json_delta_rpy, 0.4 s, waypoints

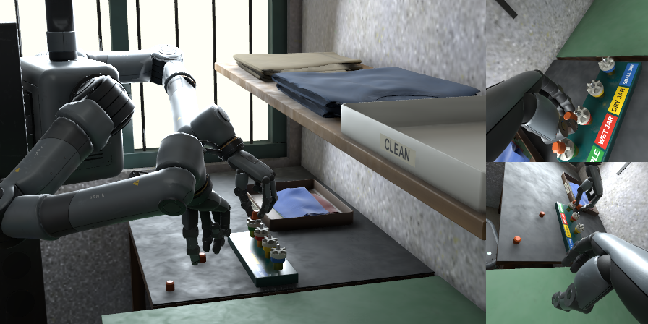R 137 -467 135, -1 -2 -100, 82 58 -2, 46, tips 16 16 124, 26 78 124, 6 78 124, -13 40 66. L 389 -244 102, 1 -3 -100, -63 78 -3, 8, tips 17 -33 123, 25 -60 124, 6 -56 124, -14 -43 56. Base. Camera -443 -1588 633, 49 83 -26, 86 -51 -1

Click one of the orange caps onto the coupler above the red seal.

{"right": {"position": {"x": 0.3, "y": -0.2, "z": -0.2}, "rotation": {"roll": 0.1, "pitch": 0.0, "yaw": -0.9}, "thumb": {"thumb_x": 0.0, "thumb_y": -0.2, "thumb_z": 0.0}, "index": {"index_x": 0.2, "index_y": 0.7, "index_z": -0.1}, "middle": {"middle_x": 0.0, "middle_y": 0.7, "middle_z": 0.0}, "ring": {"ring_x": -0.1, "ring_y": 0.3, "ring_z": -0.3}}, "left": {"position": {"x": 2.8, "y": -13.7, "z": -2.1}, "rotation": {"roll": -1.9, "pitch": -0.8, "yaw": 0.0}, "grip": 0.00, "thumb": {"thumb_x": 2.0, "thumb_y": -19.0, "thumb_z": -6.8}, "index": {"index_x": -1.0, "index_y": 9.0, "index_z": -2.7}, "middle": {"middle_x": 0.0, "middle_y": 9.6, "middle_z": -4.6}, "ring": {"ring_x": 0.1, "ring_y": 0.2, "ring_z": 0.3}}}
